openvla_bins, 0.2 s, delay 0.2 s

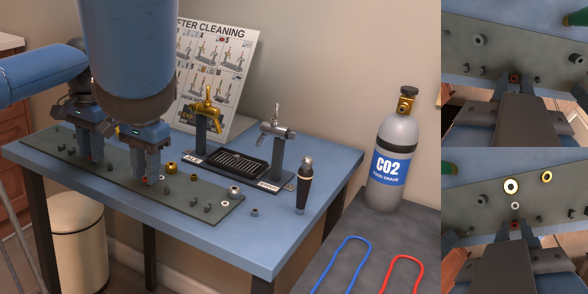R -155 57 930, -4 89 46, 85 28 -46, 28. L -290 13 1004, -4 89 46, 84 28 -46, 28. Base. Camera 1360, 4 -89 -46

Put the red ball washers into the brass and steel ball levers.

128 128 128 128 128 128 0 128 128 128 128 128 128 0 128 128 128
